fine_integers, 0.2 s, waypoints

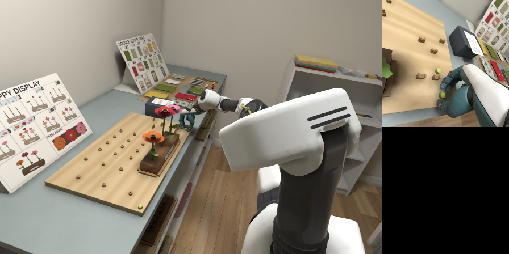R 530 -705 35, 0 0 -100, 93 -37 0, 21, tips 15 29 124, 24 65 125, 6 65 125, -10 40 66, -22 39 60. Base. Camera 149 252 618, 31 -82 -49, -91 -41 11
53002,-70489,3543,-25983,-17608,12,2117,1521,2874,12398,2364,6460,12514,592,6522,12505,-971,3996,6571,-2153,3887,5989,0,0,0

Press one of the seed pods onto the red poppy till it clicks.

52990,-70473,3448,-25970,-17607,29,1054,1527,3372,12406,2373,5826,12531,591,5834,12511,-975,3994,6568,-2134,3889,6003,35,56,-7
